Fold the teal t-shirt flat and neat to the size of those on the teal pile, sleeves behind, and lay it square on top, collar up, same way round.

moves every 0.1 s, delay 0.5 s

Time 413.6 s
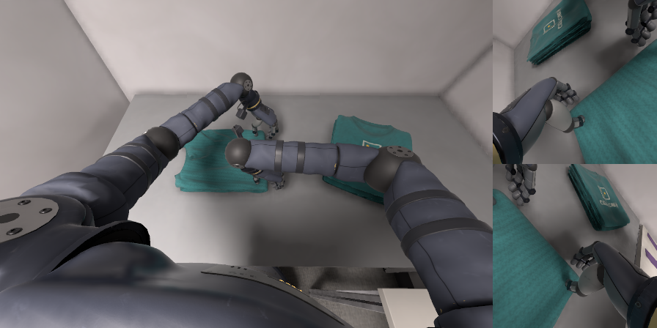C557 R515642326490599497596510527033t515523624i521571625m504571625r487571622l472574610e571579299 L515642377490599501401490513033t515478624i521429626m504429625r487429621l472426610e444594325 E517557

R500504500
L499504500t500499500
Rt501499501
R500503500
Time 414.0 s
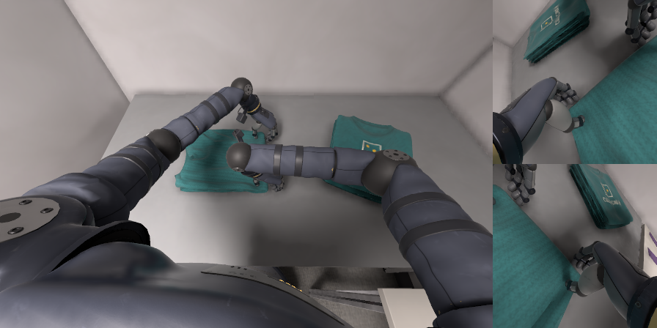C557 R515646326490599497596510527033t514523624i521571625m504571625r487571622l472574610e570581299 L515646377490599501401490513033t515478624i521429626m504429625r487429621l472426610e445595324 E517557

hold
Rt501498501
hold
L499503500
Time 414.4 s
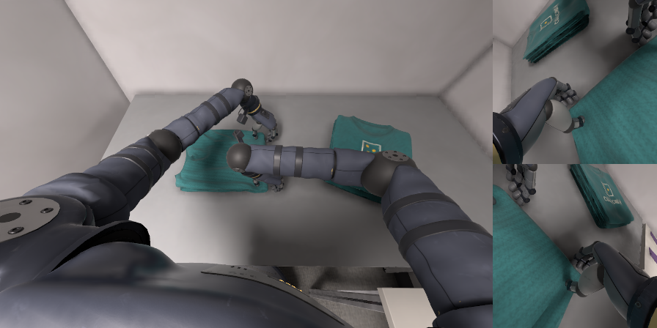C556 R515646327490599497596511527033t515523624i521571625m504571625r487571622l472574610e570581299 L515646378490599502401490513034t515478624i521429626m504429625r487429621l472426610e445595324 E517557

hold
Lt500498501
Rt502498500
hold
hold
Rt501497500
Lt501499499
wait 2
Rt502498501
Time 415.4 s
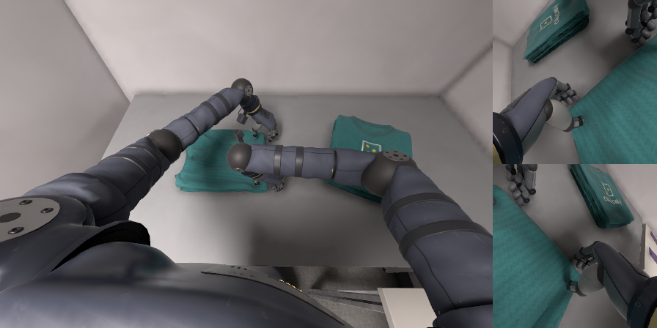C556 R515646326490599497596511527033t515523624i521571625m504571625r487571622l472574610e570581299 L515646377490599502401490513033t514478625i521429626m504429625r487429621l472426610e445595324 E517557

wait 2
Rt501501501i500498500m500498500r500499500l500498500 Lt501497500i500501500m500501500r500502500l500502500
R499504500t501506499i500496499r500495500l500494500 L498504501t501496499i500504499r500507500l500507500
R497503500t501517496i499491498m500495499r500494500 L497504501t500498500i500503500m500502500r500502500l500502500
R497503499t503528491i499485496m500492498r500495500l500495500 L497504501t500496500i500503500r500505500l500505500
R498504500t504532488i499484495m500491497r500497500 L497504500t501485497i500508498m500504499
R499503500t503527488i500486495m500491497r500497500l500497500 L497504500t503471490i499516495m500508497r500504500l500504500
R499502500t502518492i500487496r500496500l500496500 L497503501t504463484i499520493m501511496r500503500l500503500
R498503499m501494499r500496500l500496500 L497503501t504469486i499517494m501510497r500503500l500504500
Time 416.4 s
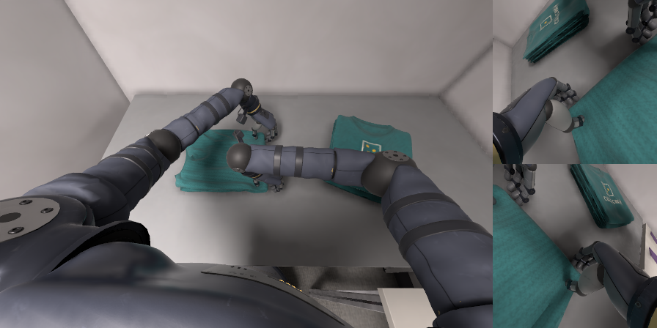C556 R515646326490599497596511527029t515525624i521568625m504570625r487568622l472570610e570581299 L515646378490599502401490513030t515476624i521432625m504430625r487433621l472430610e445595324 E517557

R497503499t502519491i499484495m501493498r500497500l501497500 L496503501t503478489r500503500
R497503499t502520491i499483495m501492498r500497500l501497500 L496504500t503478489i500516494m500508498r500504500l500504500
R497503499t502522489i499482494m500491497r500497500 L496504500t503477488i500518493m500509497r500504500l500504500
R496504499t502524488i499480493m500490497r500497500l500497500 L495504501i500519493
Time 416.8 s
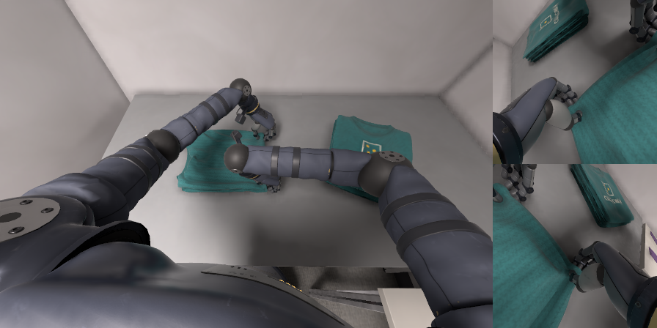C557 R514647326490599497596510527004t517543619i521561623m504562623r487564622l472566610e569582299 L514646378490599502401490513008t516461621i520441623m504436623r487436621l472434610e444595324 E517557

R496504499t502524487i499479492m500490496r500497500 L495504501t503476487i499520493m500510497r500503500l500503500
R496503499t502525486i499478492m500490496l500498500 L495504501500500501500r500503500
R496503499m501489496l500498499 L495504501t502475487i498520492m500510497
R496503499t502526486r500498500 L495504501t502474486i499521491m500510496r500503500l501502500
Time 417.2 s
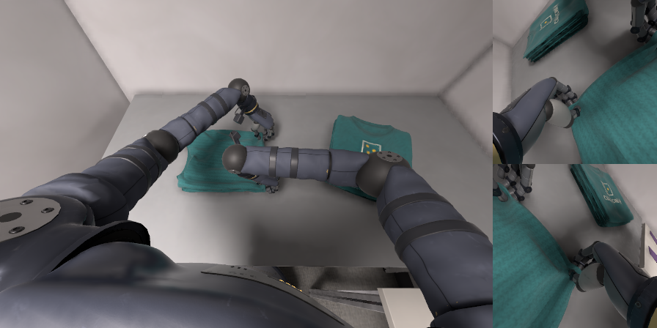C557 R513647326490600498596510526003t517544620i521562625m505562624r487560622l473561610e568582299 L513646378490600502401490513002t517456620i521440624m504439624r487440622l472438610e443595324 E517557

R496503499i496478491 L495504501t503473486m501510496
Rt502527485i496477491m500489495r500498499l500499500 Li498522491m501511496r501503500l500502500
R498504499t502527485m500488495r500498499 L497503500t501472485i493520492
Lm500512495r501503499l500501500
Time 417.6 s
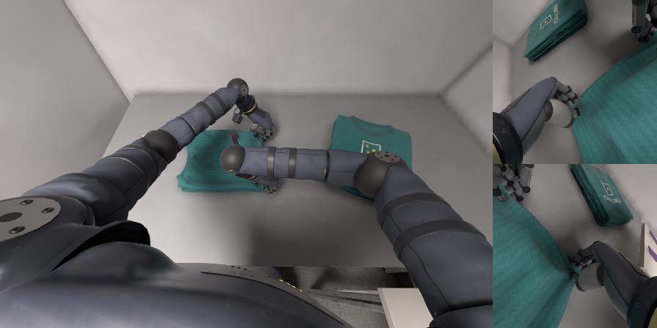C556 R512646326491600498596510527002t518544620i523562625m504561624r487557622l473559610e567582299 L512646378490599502401490513001t517457620i521441625m504440624r487443622l472442610e443596324 E517557

Rt501528484r500498500l500499500 L498504500t501471484i492521491m500512495r500503499l500502500
Rm500488495l500499500 Li497524490m500512495
Rt501529484 Lt503471484
Ri494477490 L498504501m501513495r500502500
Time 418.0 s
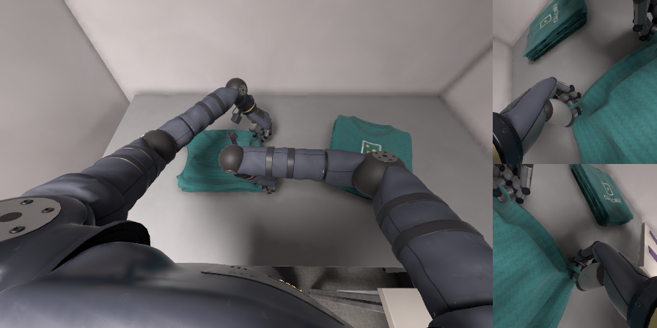C557 R511646325491600498596510526002t518543621i524561626m505560625r487555622l473557609e566582299 L511646378490599502401490513001t520457621i529442625m504440625r487444622l472444610e442596324 E517557

Rl500499500 Lt502470483r500503500l500501500
Lt502469483
Ri489479491m500487494 L498505501i494524490m501513494l500501500
Rr500498500 Li494524489
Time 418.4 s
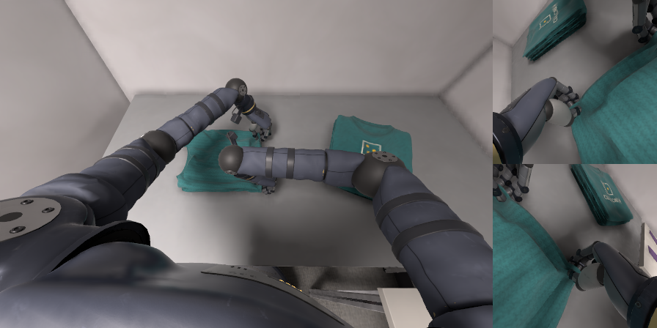C556 R511646325491600498596510526002t520543621i526561626m505560625r487554622l472556609e566582299 L511646378490599502401490513001t518457621i523441626m504441625r487446622l472446610e442596324 E517557

Ri492477490 Lr501502499l500501500
Rt503528484i502475490 Lt503468482i497525488m501513494
hold
Ri497474489 Lr500502499
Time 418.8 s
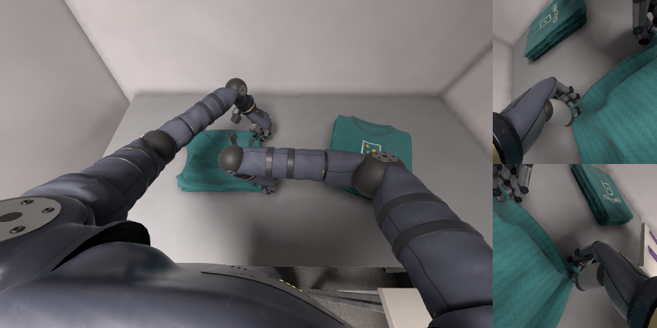C556 R511646325490600498596510526002t520543621i530559625m504560626r487554622l472555609e566582299 L511646378490599502401490513001t519457622i525442626m504441626r487448623l472447610e442596324 E517557

Rt500529484m501488495l500499500 Lm501514494
hold
Ll501501500
Rt502528484 Li497526488
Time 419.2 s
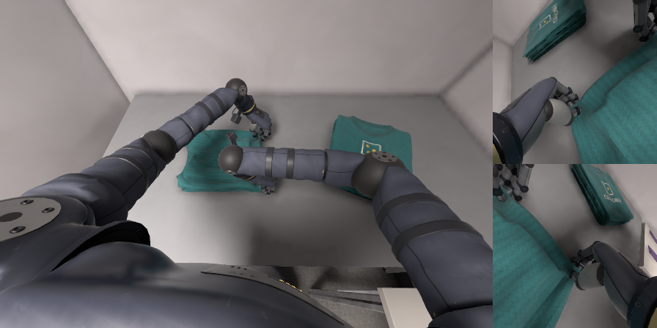C556 R511646325490600498596510527001t520544621i523562626m504559625r487553622l472555609e566582299 L511646378490599502401490513001t517457622i522441626m503442626r488448622l472448610e442596324 E517557

hold
R500503500r500499499 Lr500502500
R500502500 L498503502
R500500499e500507497 L497500503
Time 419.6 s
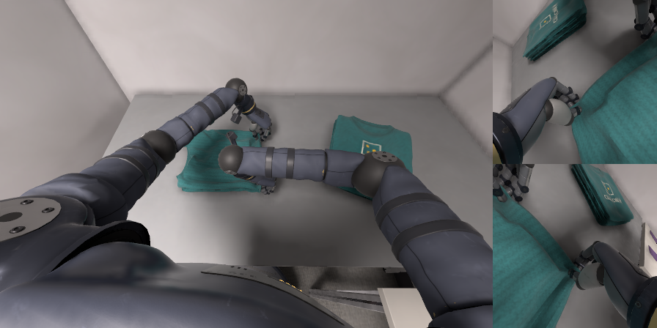C556 R511646325490599498596510527000t519545621i517561626m504558625r487552622l472554609e566582299 L511646378490599502401490513000t518457622i523441626m502442626r487449622l472448610e442596324 E517557

R499496499e500509496 L496497503499500500500
R498493500499501500500e499505498 L496494502
R497490500 L496490501
R497488499499500499500 L496487501
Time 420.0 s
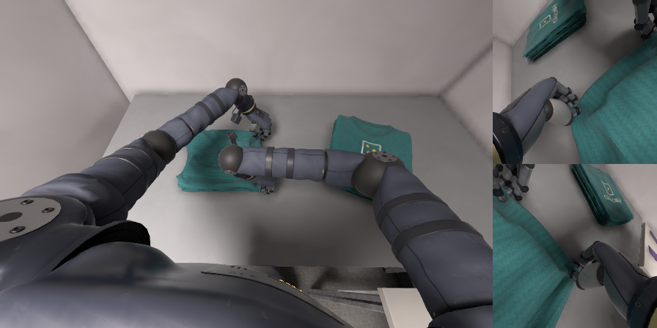C556 R510646325490599498596510527000t519545621i517561626m504558625r487552622l472554609e566582299 L511646378490599502401490513000t517457622i520441626m502442626r487449622l473449610e442596324 E517557

R497485500e497491504 L496484501501499499500
R497483500500499499500e497484507 L496483501500499498500
R497483500e497480508 L496483501i500527488
R498483500500500499500e497479508 L497483501500500499500
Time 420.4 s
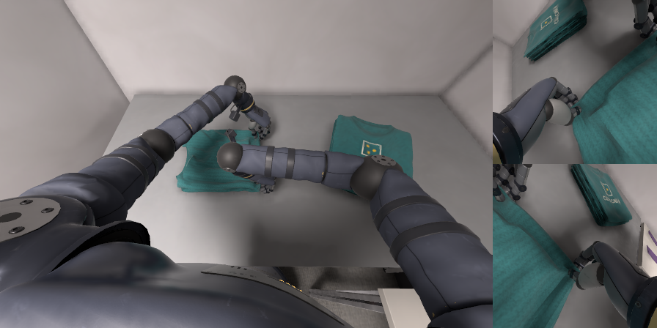C557 R510644325490599497596510526000t519545621i517562626m504557625r487551621l472554609e566584298 L509644378490599501401490514000t517457622i520441626m502443626r487450622l473449610e441595324 E517557

R499483500500500498500e497480507 L498482500t504468481r500501499
R499483500e497481506 L498482500500499498500m502513494
R499482500500499499500e497479506 L498481501
R500482500500499498500e498480505 L498482501500499499500
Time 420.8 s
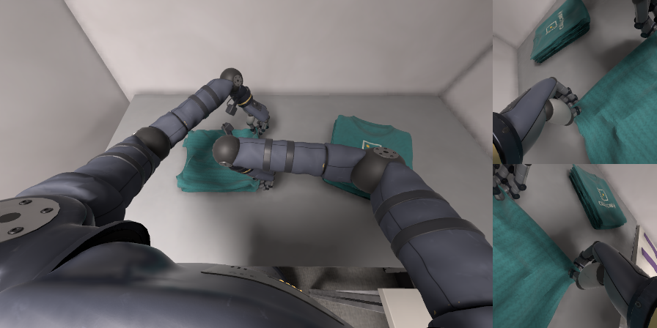C557 R509637325492600496596509527000t519545621i517561626m504557625r487551621l472554609e565580300 L508637378491600501401491513000t517457622i520441626m502443626r487450622l473449610e438594324 E517557

R501483500e498481504 L499482501500499498500t504467481l500501500
R501483501500500498500e499482503 L500483501
R501483501500499498500i503474489e498481503 L500482501500499498500r501501500
R501482500499499498500e498479503 L500482501
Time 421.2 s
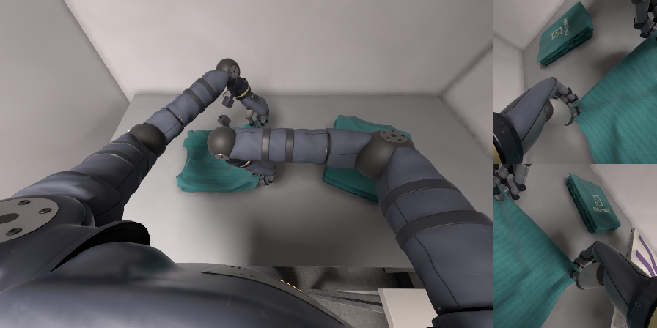C557 R508630325493600497596507527000t519545621i517561626m504557625r487551621l472554609e563571303 L507631378493600501401493512000t517457622i520441627m502443626r487450622l473449610e436592325 E517557

R502482500499499498500e500480502 L500483500500499498500
R502483500500499498500i499473489e500482501 L500483500500499498500i499528488
R503483500500499498500l500499500e499481501 L500482501500499498500
R503483500500499498500t500529483m501488494e500481501 L501483501500499498500
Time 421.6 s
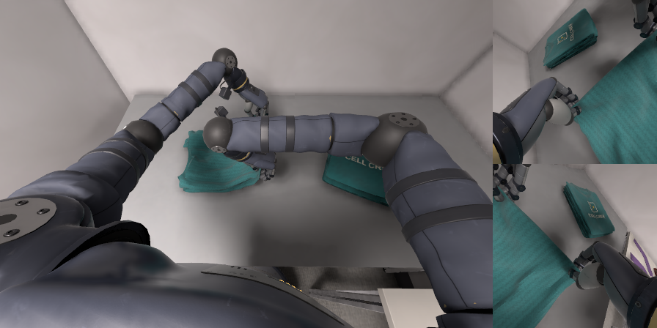C557 R508622325497600497596504529000t519545621i517562626m504557625r487551621l472554609e563563305 L507622378496600501401496511000t517457622i520441627m502443626r487451622l473450610e435590326 E517557

R503484501500499498500t500529483e500483500 L501485500500498498500m502514493r500502500e500497502
R503486501500499498500r500499500e500484500 L501486500t503466480i498528487l500501500e499497502
R502489500500499498500e501486499 L501489500500499499500
R502491500500499499500e501489499 L501490500500499498500
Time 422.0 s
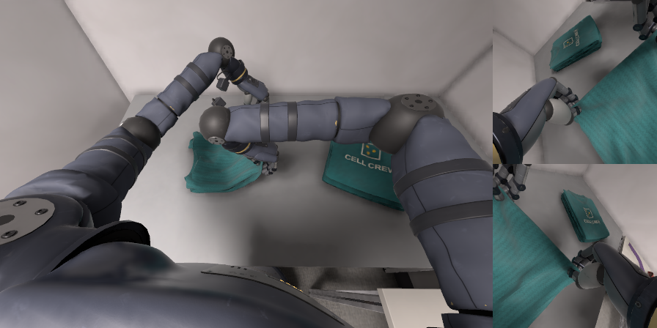C557 R509615326499600496595502530000t521545621i521561627m504557625r487551621l472554609e562555305 L507615379499600501400499510000t517457622i521441627m502443626r488451622l473450610e434588327 E517557

R502493500500499499500 L500493500
R502495500 L500495501
hold
R500499499 L501499500
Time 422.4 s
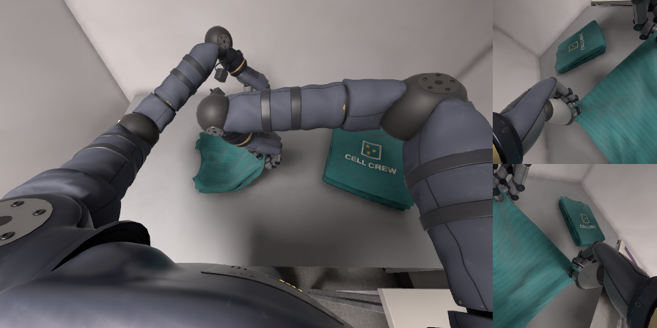C557 R511608326502600497595499532000t521545621i520561627m505557625r487551621l472553609e562546306 L507609379501600501400501508000t517457623i521442627m502444626r488452622l473450610e433586328 E517557

hold
hold
R500500500
hold
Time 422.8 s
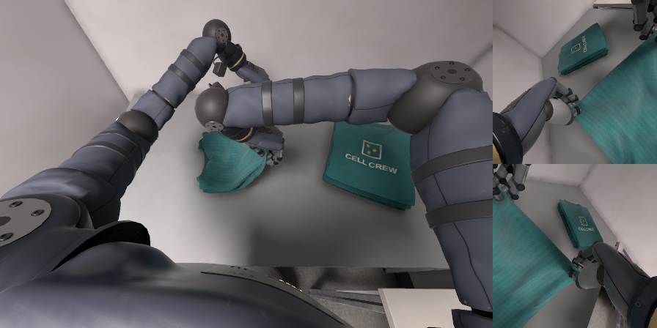C557 R512604326504600497594498533000t521545621i520561627m505557625r487550621l472553609e562542305 L507604379503600501400503507000t517457623i521442627m502444626r488452622l473451610e433584329 E517557

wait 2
R500498499501500500500 L500498499
R501496499501500499500 L500496499501499499500
R501494500501499499500e500491499 L500494500
R501492500500499499500e499489499 L500492500500499499500
R502490500500499499500e500490499 L501489500500499499500
R503488500500499499500e502487498 L501488500500499499500
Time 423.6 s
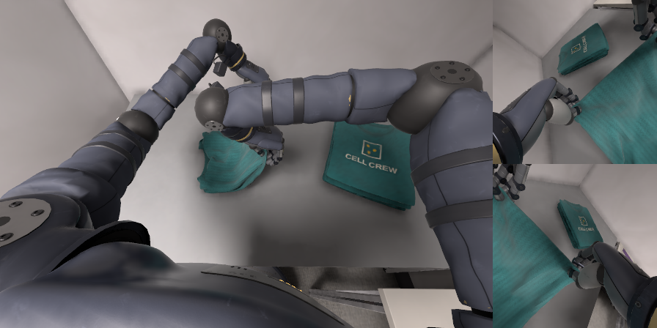C557 R511604326504600497594498533000t521545621i520561627m505557625r487550621l472553609e562542305 L507604379503600501400503507000t517457623i521442627m502444626r488452622l473451610e433584329 E517557

R503486500500499499500e500487498 L501487500500499498500
R503485500500499498500e501485497 L500485500500498498500
R504484500500498498500e500485497 L500484500
R504484500500498498500e502484496 L500483500501498498500
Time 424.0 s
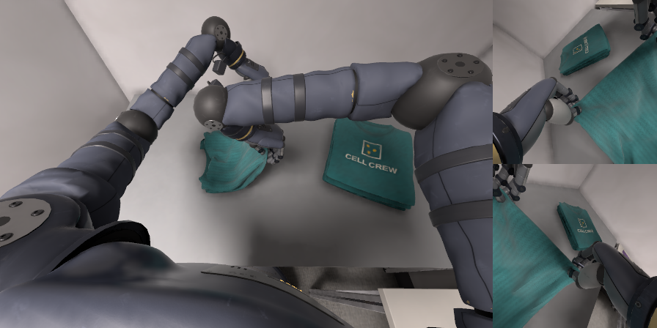C557 R512602326505600498594496534000t521545621i520561627m505557625r487550621l472553609e562539305 L507602379504600502400504505000t517457623i521442627m502444626r488452622l473451610e433584329 E517557

R504484500500498498500i499473488e502484496 L501484500501498498500
R504485500e502485496 L500485500500498499500
R504485500501498499500e502486496 L500485500500498498500
R505485500500498498500e502488496 L500485500500498498500
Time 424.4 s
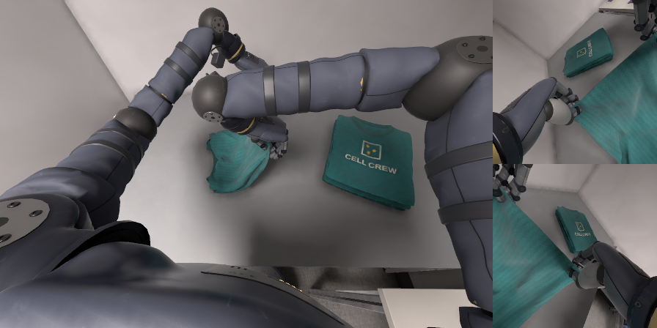C557 R513597327506600498593495535000t521545621i520561627m505557625r487550621l472553609e562534304 L508598379506600502400506504000t517457623i521442627m502444626r488452622l473451610e433582329 E517557

R505485500500498498500e502486495 L500485500500498498500
R504485501500498498500e502486495 L501485500500498498500
R504485501500498498500e502487495 L501485500500498499500
R504485500501497498500e503487494 L500485500501497499500
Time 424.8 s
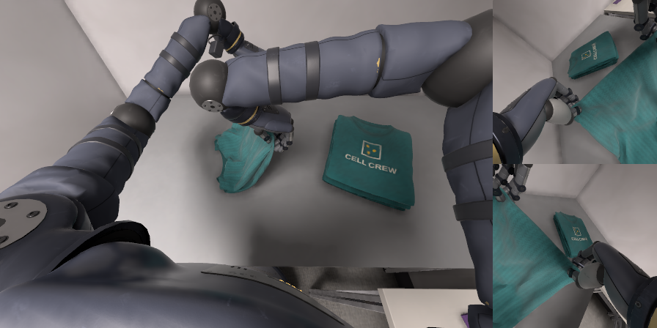C557 R515590327509600498592492538000t521545621i521561627m505557625r487550621l472553609e563527302 L508591379509600503400509501000t517457623i521442627m502444626r488452622l473451610e432580330 E517557

R505486500e503488494 L500486500501497498500
R505486500500498498500e502489495 L500486500500498498500
R504486501500497498500e502489495 L501486500500498498500
R504486501500497498500e503488494 L501486500500497498500
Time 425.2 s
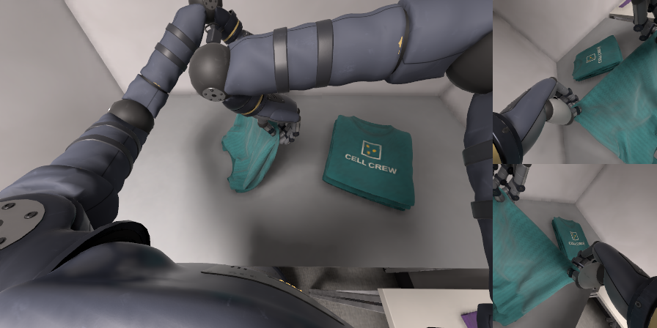C557 R517583327512599499591489541000t522545621i522561627m505557625r487550621l472553609e564521300 L508583379512599503401512498000t517457623i521442627m502444626r488452622l473451610e432578331 E517557

R505486501501498499500e503489494 L500486500501497499500
R505486500501498499500e504490494 L500486500501498499500
R505486500500498498500e503490494 L500486500500498498500
R505487501500497498500e503490494 L500486499500497498500
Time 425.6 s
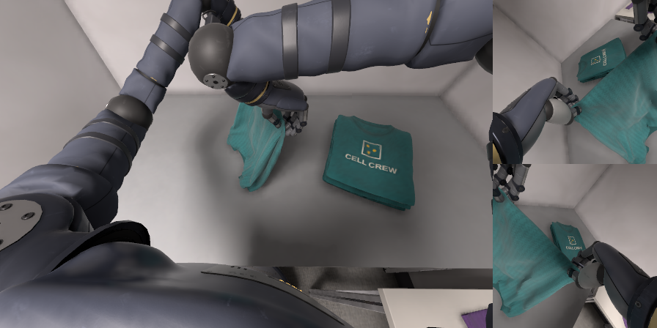C557 R519577328515599500589486544000t522545621i522561627m505557625r487550621l472553609e565515298 L508577379514599504401514494000t517457623i521442627m502444626r488452622l473451610e432575332 E517557

R505487501501497498500 L500487499501497498500
R505487501501497498500 L500488500501497498500
R506487501500497498500e502486491 L500487500500497498500
R507487501500497498500e500479486 L500487500500496498500
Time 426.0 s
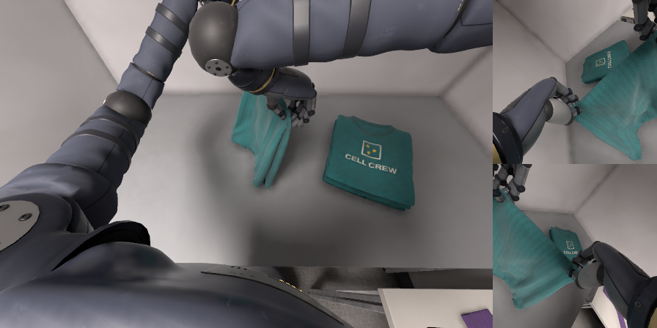C557 R521571328517599502587484548000t522545621i522561627m505557625r487550621l472553609e567511295 L509571380516599506402516490000t517457623i521442627m502444626r488452622l473451610e432573332 E517557

R506487501501496498500e500478484 L500487499501496498500
R506488501501496498500e500480484 L500488499501496498500
R507488502501496498500e500480484 L500488499501496498500
R509488502501496498500e500481483 L500488500501496498500
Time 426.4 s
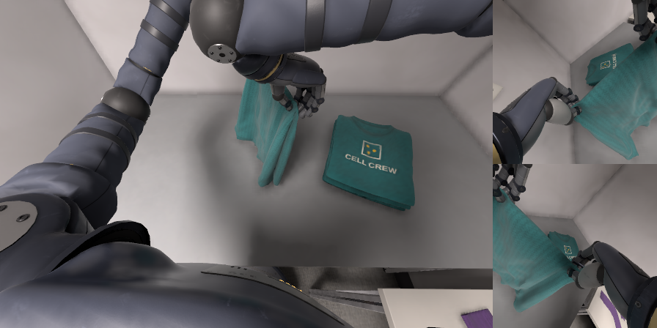C557 R524565329520598503584481551000t522545621i522561627m505557625r487550621l472553609e568507293 L509565380519598507403520486000t517457623i521442627m502444626r488452622l473451610e432572333 E517557

R510488503501495497500e501481482 L500488500501495498500
R511488503501493497500e503483482 L500488499501493497500
R512487504501492497500e509488485 L499487499502492497500
R514487505502492497500e514493488 L499488499502492497500
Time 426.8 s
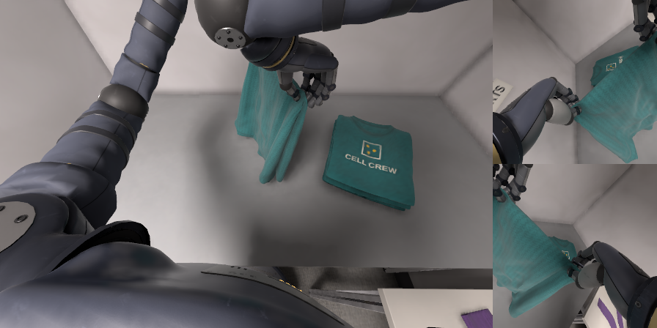C557 R526560330522597505581479555000t522546621i522562627m505557625r487550621l472553609e568498286 L509560380521597509404522481000t517457623i521442627m502444626r488452622l473451610e432570333 E517557

R515488507502491497500 L500488499502491497500
R516489507502491497500 L501489499501490497500
R516489508502490497500 L501489498502490497500
R516490508502490497500e523503493 L500490498502490497500
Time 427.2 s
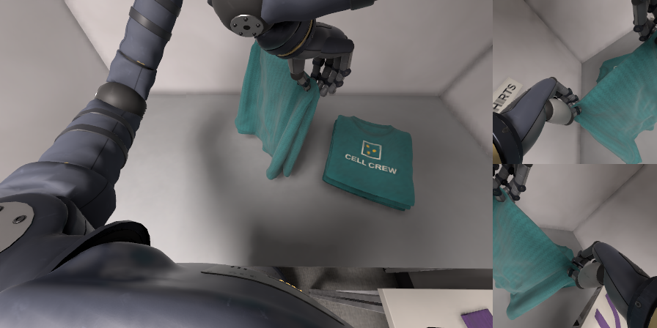C557 R531554331526596509574475562000t522546621i522562627m505557625r487550621l472553609e569490279 L509554380524596512407527473000t517457623i521442627m502444626r488452622l473451610e431569333 E517557

R515491508503491497500e523505494 L500491498502490497500
R514492509503491497500e521504492 L501492499502491497500
R514493509502491498500e519503491 L501494499502491498500
R514494508502491498500 L501495498502491498500
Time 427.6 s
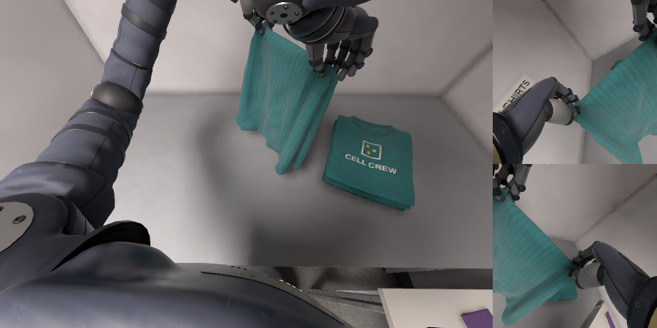C557 R537549335529595515564470571000t522546621i522562627m505557625r487550621l472553609e576488274 L509549379526595518413531461000t517457622i521442627m502444626r488452622l473451610e429568333 E517557

R513494508502491498500 L502495498502491498500
R512495509502492498500 L502495498502492499500
R513495510502492498500 L502494498502492499500
R513496510502492498500 L502495498502492498500
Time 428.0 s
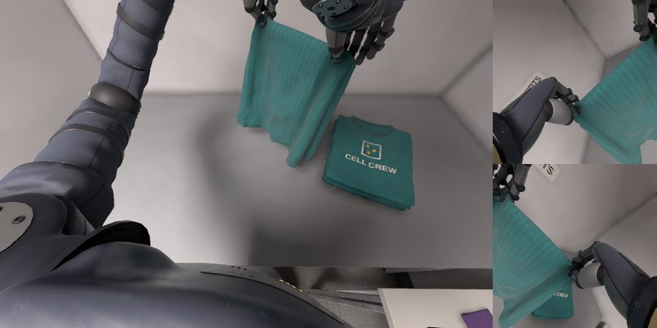C557 R543545339530593521553465577000t523546621i522562627m505557625r487550621l472553609e586489271 L509545379527593525420536451000t517457622i521442627m502444626r488452622l473451610e428568333 E517557

R513496510503492499500 L503496498502492498500
R512496510503492499500 L503496498502491499500
R512496510502492499500 L504496498502492499500
R511497510502492499500 L503497499502492499500
